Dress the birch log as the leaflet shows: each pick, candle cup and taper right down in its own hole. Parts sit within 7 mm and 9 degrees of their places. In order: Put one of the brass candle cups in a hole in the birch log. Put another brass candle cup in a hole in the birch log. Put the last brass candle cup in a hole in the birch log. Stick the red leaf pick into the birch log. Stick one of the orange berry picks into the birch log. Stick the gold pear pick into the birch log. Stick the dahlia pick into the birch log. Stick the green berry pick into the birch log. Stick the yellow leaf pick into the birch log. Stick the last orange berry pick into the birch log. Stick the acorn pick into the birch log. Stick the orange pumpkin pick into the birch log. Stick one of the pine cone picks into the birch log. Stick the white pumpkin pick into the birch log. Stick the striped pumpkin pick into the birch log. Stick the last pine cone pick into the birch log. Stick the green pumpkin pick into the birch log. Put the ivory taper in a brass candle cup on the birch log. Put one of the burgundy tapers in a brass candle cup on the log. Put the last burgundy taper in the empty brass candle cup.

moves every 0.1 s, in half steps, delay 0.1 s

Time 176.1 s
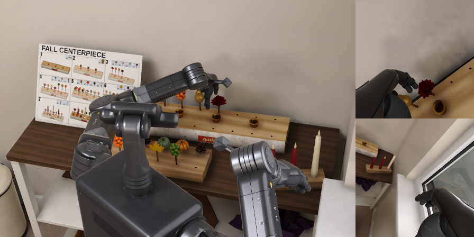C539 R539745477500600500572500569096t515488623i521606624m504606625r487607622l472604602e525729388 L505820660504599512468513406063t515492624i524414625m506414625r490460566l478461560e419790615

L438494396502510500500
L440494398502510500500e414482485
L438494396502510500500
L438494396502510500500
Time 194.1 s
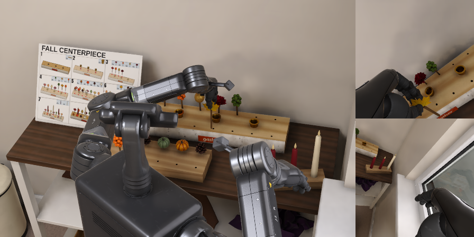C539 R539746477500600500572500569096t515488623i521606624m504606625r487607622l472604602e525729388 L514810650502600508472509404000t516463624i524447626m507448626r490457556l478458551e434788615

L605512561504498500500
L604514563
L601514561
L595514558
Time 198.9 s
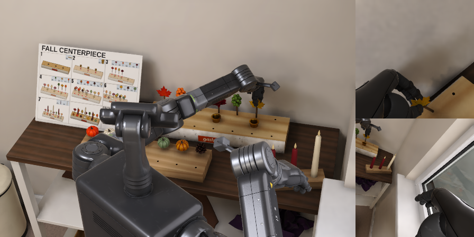C539 R539746477500600500572500569096t515488623i521606624m504606625r487607622l472604602e525729388 L551828670503599510463510408002t516464624i525446625m507448625r490457556l478458551e472784601

Lt500501500i500499500m500498500
Lt500502500i500498500m500498500
Lt500502500i500497500m500498500
Lt500505500i500493500m500493500r500501501l500501501
Lt500510500i499489500m500487500r500501502
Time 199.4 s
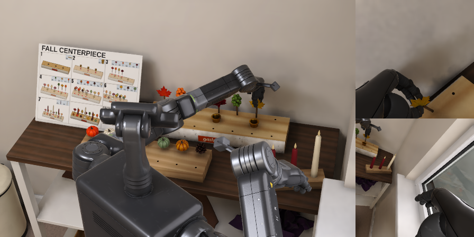C539 R539746477500600500572500569096t515488623i521606624m504606625r487607622l472604602e525729388 L551828670503599510463510408009t516467625i524442626m507444625r490457556l478459551e472784601

Lt500514500i499485500m500483500r500502506l501502505
Lt499517500i500483500m500482500r500501504l501501504
Lt499513500i500486500m500486500r500501507
Lt500507500i500492500l500500502
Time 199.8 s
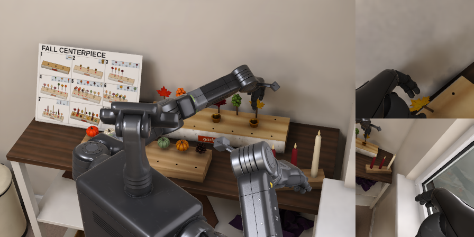C539 R539746477500600500572500569096t515488623i521606624m504606625r487607622l472604602e525729388 L551828670503599510463510408046t515485625i524423626m507423626r490459562l479460555e472784601

Lt500502500
Lr500500502l500500502
Ll500500502
hold
L498498500l500500502
L498488500
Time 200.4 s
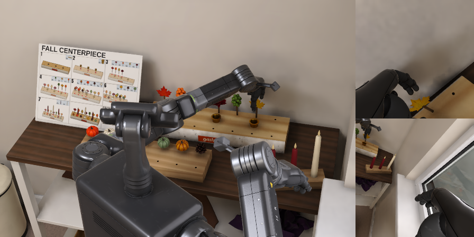C539 R539746477500600500572500569096t515488623i521606624m504606625r487607622l472604602e525729388 L551828670503599510463510408052t515487625i524420626m507420626r490459566l478460559e472784601

L498474500
L496454500e489478511
L488442497e476478519
L465450490500502498500
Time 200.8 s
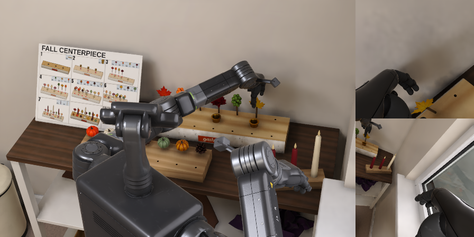C539 R540746477500600500572500569096t515488623i521606624m504606625r487607622l472604602e525729388 L550821670503599510463511408052t515487625i524420626m507420626r490459566l478460560e470781603

L439468479502504498500
L417486473502506498500
L402494467502508498500
L391498464502508498500
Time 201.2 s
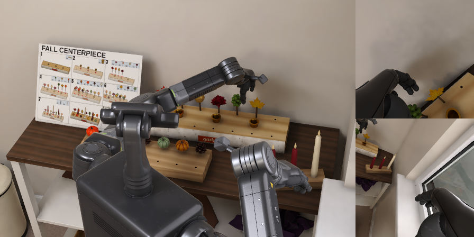C539 R539746477500600500572500569096t515488623i521606624m504606625r487607622l472604602e525729388 L537816665505599512460513409052t515487625i524420626m507420626r490459566l478460560e451787612

L385500460504508498500e360522522
L387500462504508498500e362510511
L387502460502510500500
L387502460502510500500
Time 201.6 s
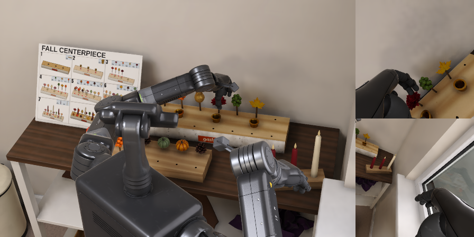C539 R539745477500600500572500569096t515488623i521606624m504606625r487607622l472604602e525729388 L512816658508599515454517413052t515487625i524420626m507420626r490459566l478460560e424790615

L387502462502508498500
L389502462502508498500
L389500462502508498500
L389500462504508498500
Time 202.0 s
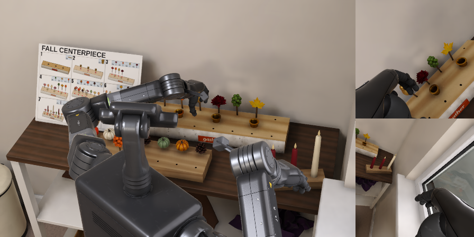C539 R539745477500600500572500569096t515488623i521606624m504606625r487607622l472604602e525729388 L491816651511598517450520416052t515487625i524420626m507420626r490459566l478460560e399787611

L389500462504508498500
L389500462502510498500
L391500462502510498500
L391500462502508498500
